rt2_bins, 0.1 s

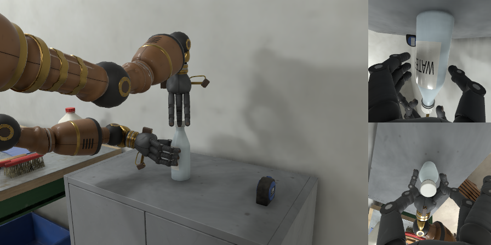R 738 -139 205, 0 0 -100, -82 -57 0, 47, tips 0 -33 145, 23 102 130, 0 32 147, -23 102 130. L 735 -133 94, 35 -91 -21, 93 36 0, 79, tips 0 49 145, 23 -47 146, 0 -47 146, -23 -47 146. Camera -29 -672 406, 81 54 -22, 56 -83 -1

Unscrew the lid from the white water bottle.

0 128 128 128 128 128 122 157 128 128 128 128 129 127 128 128 128 128 129 127 128 128 128 128 128 128 94 128 128 128 128 128 128 128 128 128 128 128 128
